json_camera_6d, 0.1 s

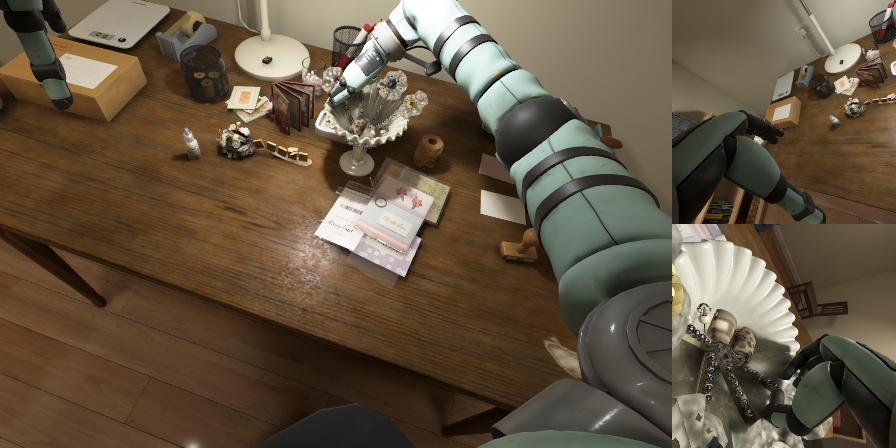R 10 -228 665, -40 23 89, -68 57 -45, 7, tips 15 26 90, 15 53 92, 6 37 62. L -210 -126 266, -9 56 83, 45 76 -47, 81, tips 13 10 103, 18 -89 104, 3 -90 105. Camera 550, 9 -55 -83
{"right": {"position": [0.010, -0.228, 0.665], "rotation": [0.612, 0.788, 0.075, -0.682, 0.573, -0.454], "gripper": 0.007, "thumb": [0.015, 0.026, 0.090], "index": [0.015, 0.053, 0.092], "middle": [0.006, 0.037, 0.062]}, "left": {"position": [-0.210, -0.126, 0.266], "rotation": [0.888, -0.332, 0.318, 0.452, 0.761, -0.466], "gripper": 0.081, "thumb": [0.013, 0.010, 0.103], "index": [0.018, -0.089, 0.104], "middle": [0.003, -0.090, 0.105]}}

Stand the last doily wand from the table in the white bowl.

{"right": {"position": [0.015, -0.227, 0.659], "rotation": [0.621, 0.782, 0.058, -0.683, 0.576, -0.450], "gripper": 0.007, "thumb": [0.014, 0.026, 0.091], "index": [0.015, 0.053, 0.092], "middle": [0.006, 0.037, 0.063]}, "left": {"position": [-0.210, -0.126, 0.266], "rotation": [0.888, -0.333, 0.317, 0.452, 0.762, -0.465], "gripper": 0.081, "thumb": [0.013, 0.010, 0.103], "index": [0.018, -0.089, 0.104], "middle": [0.003, -0.090, 0.105]}}
